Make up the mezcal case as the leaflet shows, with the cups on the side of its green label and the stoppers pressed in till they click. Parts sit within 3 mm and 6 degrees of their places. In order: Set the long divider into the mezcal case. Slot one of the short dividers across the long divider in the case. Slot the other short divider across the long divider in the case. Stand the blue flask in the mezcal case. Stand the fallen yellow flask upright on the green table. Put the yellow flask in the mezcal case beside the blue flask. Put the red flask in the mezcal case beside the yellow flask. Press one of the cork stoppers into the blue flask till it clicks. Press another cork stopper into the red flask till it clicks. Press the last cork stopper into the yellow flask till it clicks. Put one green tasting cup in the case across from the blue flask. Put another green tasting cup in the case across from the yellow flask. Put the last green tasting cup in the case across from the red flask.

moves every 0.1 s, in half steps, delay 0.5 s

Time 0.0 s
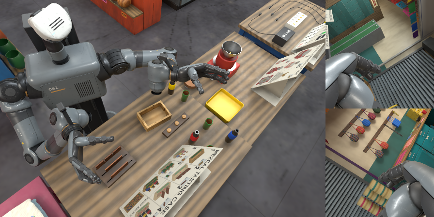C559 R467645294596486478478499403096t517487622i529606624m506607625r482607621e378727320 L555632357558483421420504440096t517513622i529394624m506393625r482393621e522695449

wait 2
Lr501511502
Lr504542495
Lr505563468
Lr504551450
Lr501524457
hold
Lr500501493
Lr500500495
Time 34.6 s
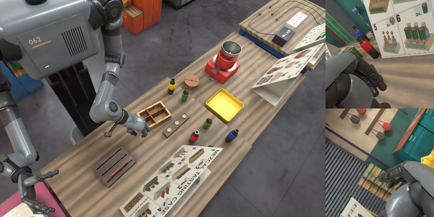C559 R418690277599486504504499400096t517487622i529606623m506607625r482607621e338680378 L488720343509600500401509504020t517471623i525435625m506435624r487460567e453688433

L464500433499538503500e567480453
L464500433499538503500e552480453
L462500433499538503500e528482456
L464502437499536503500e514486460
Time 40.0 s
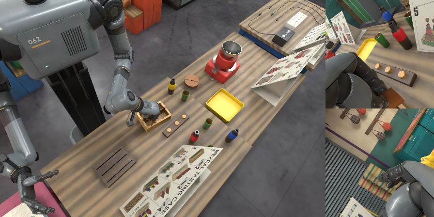C559 R418690277599486504504499400096t517487622i529606623m506607625r482607621e338680378 L505712364503600509404505473000t516461623i524447625m506448624r486458556e465687439

hold
hold
hold
hold
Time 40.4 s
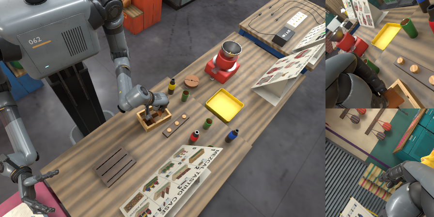C559 R418690277599486504504499400096t517487622i529606623m506607625r482607621e338680378 L514714377500599511413506451000t516461623i524447625m506448624r486458556e459688441

L500512496502500495500
L503524492503500490500
L502528495
L501528497
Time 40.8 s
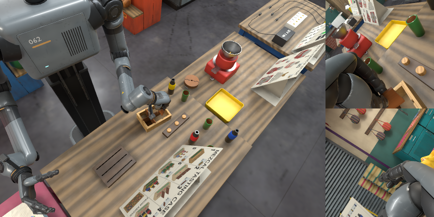C559 R418690277599486504504499400096t517487622i529606623m506607625r482607621e338680378 L515715379500599512415506448000t516461623i524447625m506447624r486457556e459687441

L500522500
L500516500499500498500i498521489
L499508498
L501504497
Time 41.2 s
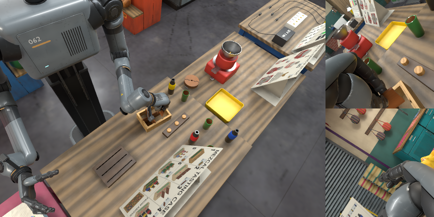C559 R418690277599486504504499400096t517487622i529606623m506607625r482607621e338680378 L516717378504599513415510448000t516461623i524447625m506447624r486457556e459687441

hold
hold
hold
L498500501497498499500
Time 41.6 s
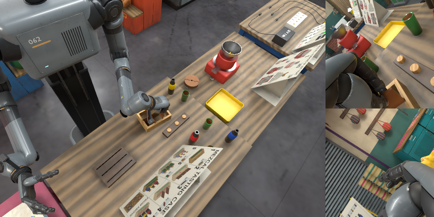C559 R418690277599486504504499400096t517487622i529606623m506607625r482607621e338680378 L516722378505599513415511448000t516461623i524447625m506447624r486457556e458687441

L499500503494498496500
L499502503491500495500
L497502503491500495500
L498502505491500495500
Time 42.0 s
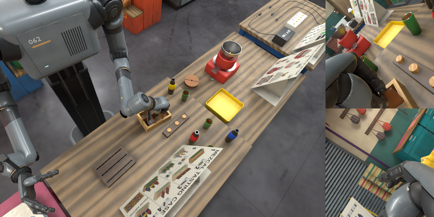C559 R418690277599486504504499400096t517487622i529606623m506607625r482607621e338680378 L516722378505599513415511448000t516461623i524447625m506447624r486457556e458687441

L498502505493500494500
L497506503496500495500
L499508503497500497500
L501506502
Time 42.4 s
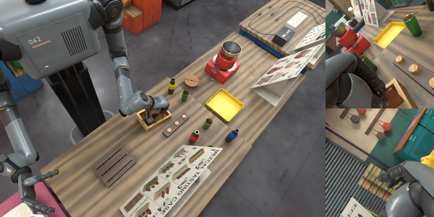C559 R418690277599486504504499400096t517487622i529606623m506607625r482607621e338680378 L516723378508599509416511447000t516461623i524447625m506447624r486457556e457687443

hold
hold
hold
L500506500501500502500
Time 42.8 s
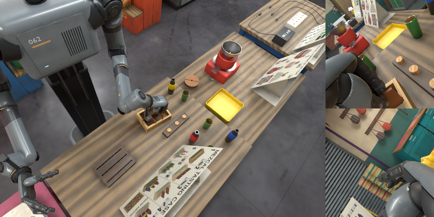C559 R418690277599486504504499400096t517487622i529606623m506607625r482607621e338680378 L515724379511599504416512447000t516461623i524447625m506447624r486457556e455687446

L500512500
L499518498
L500520500
L500520500
L500520500
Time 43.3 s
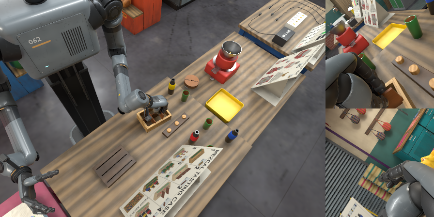C559 R418690277599486504504499400096t517487622i529606623m506607625r482607621e338680378 L515724379511599504416512447000t516461623i524447625m506447624r486457556e455687447

L500516500500502500500
L500512500
L500508500
hold
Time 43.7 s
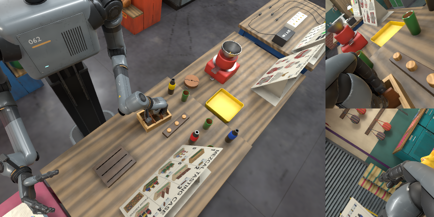C559 R418690277599486504504499400096t517487622i529606623m506607625r482607621e338680378 L515728379511599504416511447000t516461623i524447625m506447624r486457556e455687447

hold
Lt504482493i499511495m500508496
L500502500t500501500i500501500m500501500
Li500499500m500499500
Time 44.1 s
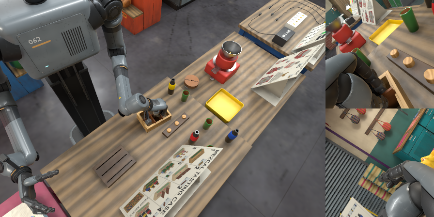C559 R418690277599486504504499400096t517487622i529606623m506607625r482607621e338680378 L515732379511599504416511447000t516461623i524447625m506447624r486457556e455687447

Lt500501500i500499500m500498500
Lt500501500i500498500m500498500
L500500500t500502500i500498500m500498500
L500484500t500508500i501490500m500491500r500502504e509502501
L500470500t500508500i501490499m500491500r500503506e509502501
L501466502t500505500i501493500r500503506e504500498
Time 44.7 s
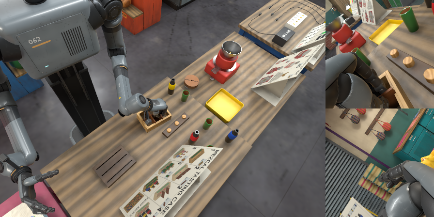C559 R418690277599486504504499400096t517487622i529606623m506607625r482607621e338680378 L515732379511599504416511447001t516463623i524446625m506446625r486457556e455687447

L500472500r500501506e501498497
L500484500
Lr500500503
Lr500500502
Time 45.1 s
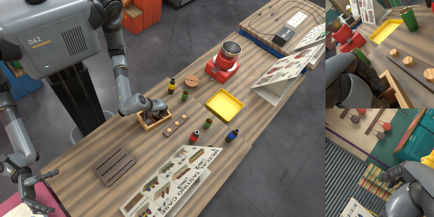C559 R418690277599486504504499400096t517487622i529606623m506607625r482607621e338680378 L515731379511599504416511447008t516466623i524442625m506442625r486457557e455687447

hold
L504498500t501502501i500498500m500497500
L527490493497500499500t501508501i501492500m500492500
L558480487492500497500t500513500i501487500m500487500
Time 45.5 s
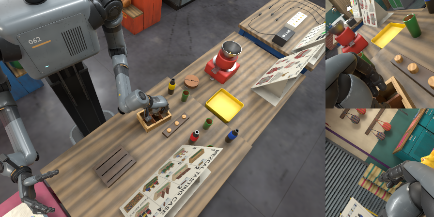C559 R418690277599486504504499400096t517487622i529606623m506607625r482607621e338680378 L515725379511599504416511447020t516471623i525435625m506435625r487460565e456687447

L582476484487502494500t500514500i501487500m500487500
L596474481483502494500
L600474481483502494500e550496486
L602476480483502494500e555494486
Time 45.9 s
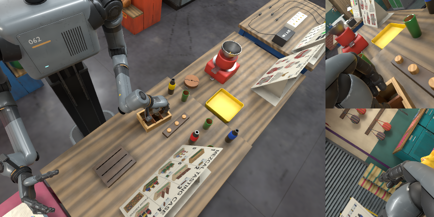C559 R418690277599486504504499400096t517487622i529606623m506607625r482607621e338680378 L516725379511599504416511447022t517473624i525434625m506434625r487460567e456687447

L605478481482502492500
L605480481482502492500
L604482484484502492500
L605484483484502492500
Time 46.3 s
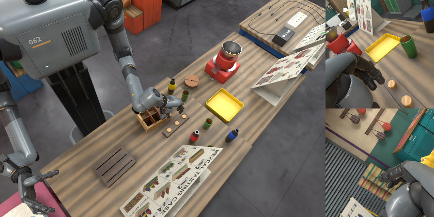C559 R418690277599486504504499400096t517487622i529606623m506607625r482607621e338680378 L535719374514599494416509447050t517487624i527420625m506420625r487460567e463687444

L605486483483502494500
L605486481483502494500e554478480
L605486483482502492500
L605488483482502492500
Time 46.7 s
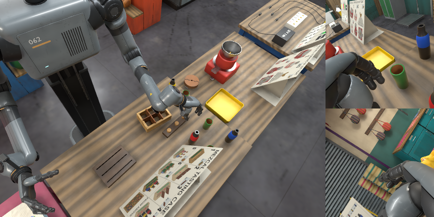C559 R418690277599486504504499400096t517487622i529606623m506607625r482607621e338680378 L558715370518596481415506447052t517488624i527420625m506419625r487460567e474685440

L603488482482502492500
L597486484484502493500
L579488487487502494500
L557492492491502495500
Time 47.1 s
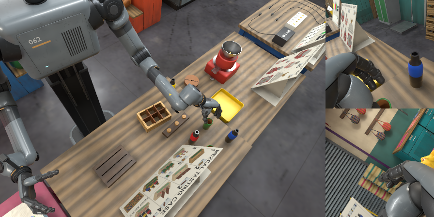C559 R418690277599486504504499400096t517487622i529606623m506607625r482607621e338680378 L581711366522593469415503448052t517488624i527420625m506419625r487460567e486682434

L529496497494500496500
hold
hold
hold
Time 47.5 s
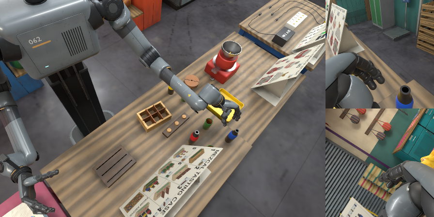C559 R418690277599486504504499400096t517487622i529606623m506607625r482607621e338680378 L602708362525587458414500449052t517488624i527420625m506419625r487460567e497675427

hold
hold
L501500497
L501500497
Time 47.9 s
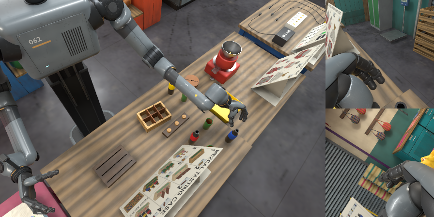C559 R418690277599486504504499400096t517487622i529606623m506607625r482607621e338680378 L608707361527585454414500449052t517488624i527420625m506419625r487460567e501672424

hold
hold
L495522489
L491546478
L493556473
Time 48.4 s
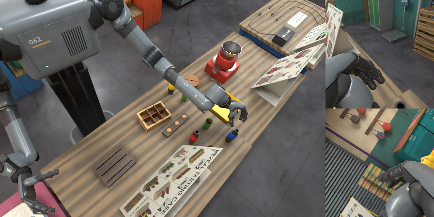C559 R418690277599486504504499400096t517487622i529606623m506607625r482607621e338680378 L608707361527585454414500449052t517488624i527420625m506419625r487460567e501672424

L501554476
L505548481500502500500
L506542487
L504534490
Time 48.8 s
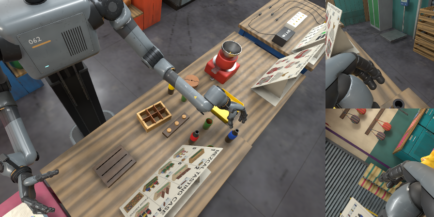C559 R418690277599486504504499400096t517487622i529606623m506607625r482607621e338680378 L607711359527585454414500449052t517488624i527420625m506419625r487460567e501672423

L505526491
L502516495
hold
hold
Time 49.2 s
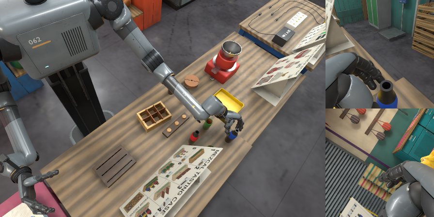C559 R418690277599486504504499400096t517487622i529606623m506607625r482607621e338680378 L608722354526585454414500450052t517488624i527420625m506419625r487460567e500671417

hold
hold
hold
L501498502
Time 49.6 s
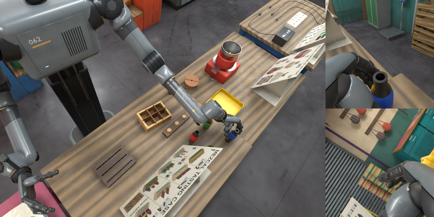C559 R418690277599486504504499400096t517487622i529606623m506607625r482607621e338680378 L609727353526585454414500450052t517488624i527420625m506419625r487460567e502669413

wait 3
Lt500493500i499506500m500506500
Lt500487500i499511500m500512500
Lt500487500i499512500m500513500
Lt500488500i499512500m500512500
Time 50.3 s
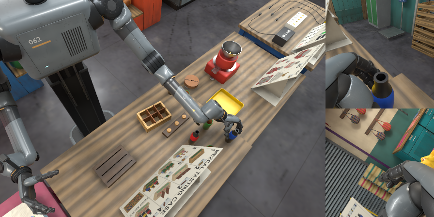C559 R418690277599486504504499400096t517487622i529606623m506607625r482607621e338680378 L609726353526585454414500450052t517488624i527420625m506419625r487460567e501669413

Lt500499499i500502499m500501499
Lt501488497i500505498m500504497r500500499
Lt502478494i499509497m500508496r500500497
Lt503472491i499513496m500512495
L498486501m500512496r500500497
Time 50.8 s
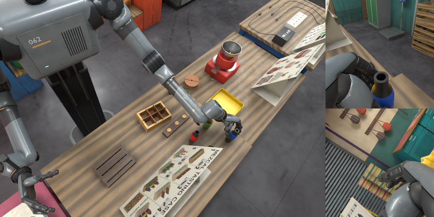C559 R418690277599486504504499400096t517487622i529606623m506607625r482607621e338680378 L609726353526585454414500450033t517479624i526429625m506429625r487460567e501669413

L496466502i499515496m500513496r500500497
L487448505t503474492r500500497e494512533
L466436512500502500500r500500497e485524549
L442432517e469532558
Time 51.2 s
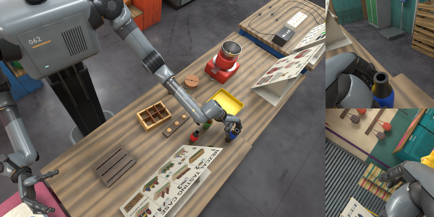C559 R418690277599486504504499400096t517487622i529606623m506607625r482607621e338680378 L609727353526585454414500450031t517478624i526430625m506430624r487460566e501670413

L427434521500504500500r500499497
L414442522500506500500
L408450522500506500500
L405458521500506500500r500499499
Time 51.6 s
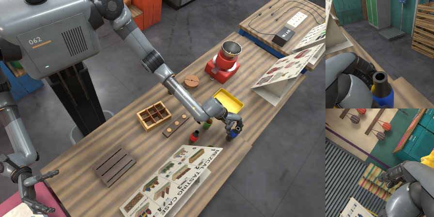C559 R419690277599486504504499400096t517487622i529606623m506607625r482607621e338680378 L607720354527585454414500450030t517477623i526430625m506430624r487460562e501671417

L403464522500506500500
L399472522e446518548
L399478522501504502500r500499499
L398484520501506502500
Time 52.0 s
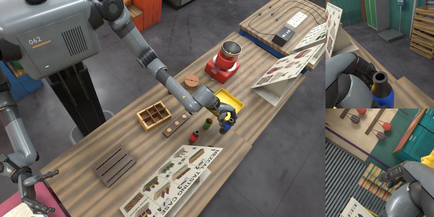C559 R418690277599486504504499400096t517487622i529606623m506607625r482607621e338680378 L592707357525585454412500452030t516477623i526430625m506430625r487459558e492678430

L396488521500506500500
L395494519500506500500e434504546
L395500517501506502500e435498548
L396504516501506502500e434494546
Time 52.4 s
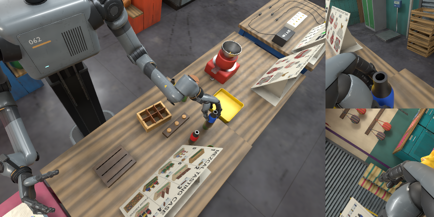C559 R418690277599486504504499400096t517487622i529606623m506607625r482607621e338680378 L571699362524585453410501456030t516477623i526430625m506430625r487458557e480683440

L396510514500506500500e433488547
L397514512e435484548
L397520512498506501500
L400524508499506503500
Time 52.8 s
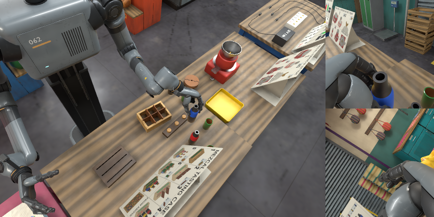C559 R418690277599486504504499400096t517487622i529606623m506607625r482607621e338680378 L549697366522585452409501459030t516477623i526430625m506430625r486457557e466685450

L403530505501506502500
L416530502
L436526498e476484525
L462516496498502501500e491490515
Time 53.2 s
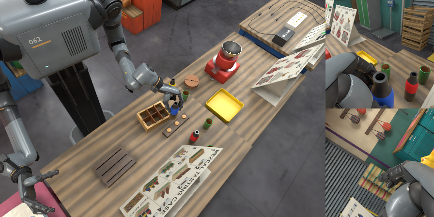C559 R418690277599486504504499400096t517487622i529606623m506607625r482607621e338680378 L526699369520585452407501463030t516477623i526430625m506430625r486457556e452683460

L484508498
L496502502
hold
hold
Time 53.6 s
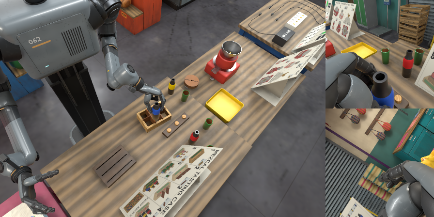C559 R418690277599486504504499400096t517487622i529606623m506607625r482607621e338680378 L506705370518585451406501466030t516477623i526430625m506430625r486457556e440678468

L498514496504502500500
L496528495507500501500
L497530497505500502500
L499528498
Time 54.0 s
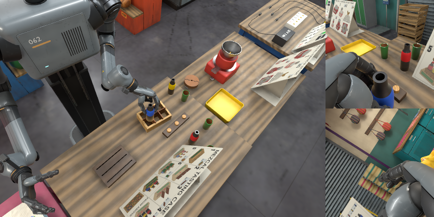C559 R418690277599486504504499400096t517487622i529606623m506607625r482607621e338680378 L500707370518585450406500467030t516477623i526430625m506430625r486457556e438676470

L500532500
L500540500
L500544500
L500544500e509502501
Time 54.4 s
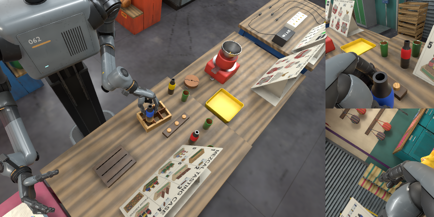C559 R418690277599486504504499400096t517487622i529606623m506607625r482607621e338680378 L500710370517586452405501467030t516477623i526430625m506430625r486457556e439677469

L500534500
L500522500
hold
L498502501
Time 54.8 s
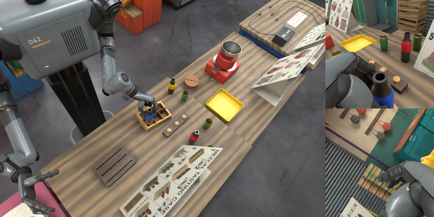C559 R418690277599486504504499400096t517487622i529606623m506607625r482607621e338680378 L500718370516587453405500468030t516477623i526430625m506430625r486457556e439677469

hold
hold
hold
hold
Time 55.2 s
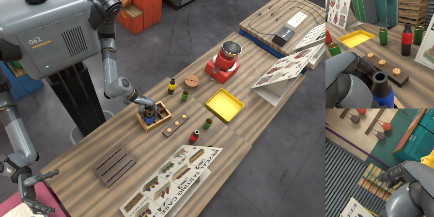C559 R419690277599486504504499400096t517487622i529606623m506607625r482607621e338680378 L500725369516587453405500468030t516477623i526430625m506430625r486457556e440677469

L501498502
hold
hold
L501500502
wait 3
Lt502486497i499507499m500507498
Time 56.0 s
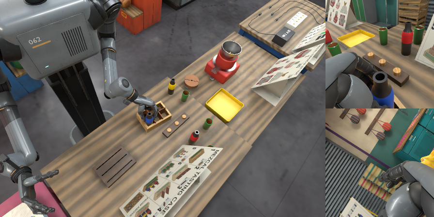C559 R418690277599486504504499400096t517487622i529606623m506607625r482607621e338680378 L500726370516587453405500468030t516477623i526430625m506430625r486457556e440677469

L500500500t499500500i500501500m500501500
Lt500501500i500499500m500499500
Lt500501500i500498500m500498500
Lt500501500i500498500m500498500
Lt500502500i500497500m500497500
Lt500508500i501492500m500492500r500501504
Lt500509500i501492500m500491500r500501505
Lt500506500m500494500r500501505
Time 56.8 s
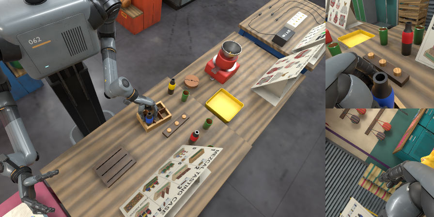C559 R418690277599486504504499400096t517487622i529606623m506607625r482607621e338680378 L500726370516587453405500468034t516479624i526429625m506429625r486457556e440677469

Lr500501505
Lr500501505
Lr500501504
hold
hold
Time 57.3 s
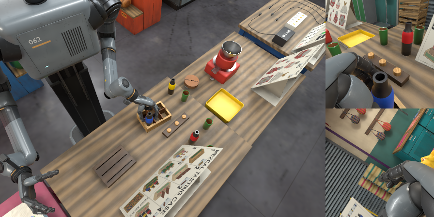C559 R418690277599486504504499400096t517487622i529606623m506607625r482607621e338680378 L500726370516587453405500468050t516487624i527420625m506420625r487458560e440677469

L500478504
L497456510
L496446512
L496446512e496494510
L496448510e499494509
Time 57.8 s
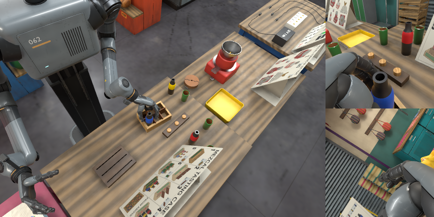C559 R418690277599486504504499400096t517487622i529606623m506607625r482607621e338680378 L500726370516587453405500468052t516488624i527419625m506419625r487460566e440677469

L498452512500498500500
L501466519501494502500
L504482531501488502500
L510490550502478499500
